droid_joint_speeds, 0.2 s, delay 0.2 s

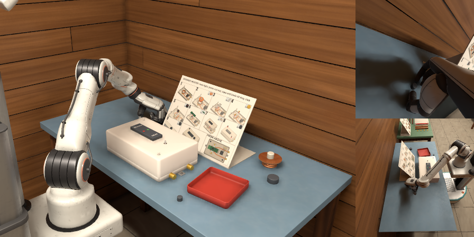R joints -39 46 71 -66 71 77, 714 348 -1, 5 -4 -100, 82 -58 7, 20, tips 24 36 154, 24 94 157, 9 62 103, -14 57 91, -30 56 82. Torso joints 441. Base. Camera -384 -929 787, 64 65 -41, 72 -70 2

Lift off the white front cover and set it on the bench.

[0.00, -0.06, -0.05, 0.01, 0.09, -0.13, 0.86, -0.001, 0.014, 0.001, 0.000, 0.000, 0.000, 0.000, 0.000, 0.000, 0.000, 0.000, 0.000, 0.000, 0.000, 0.000, 0.000, 0.000, 0.000, 0.00]
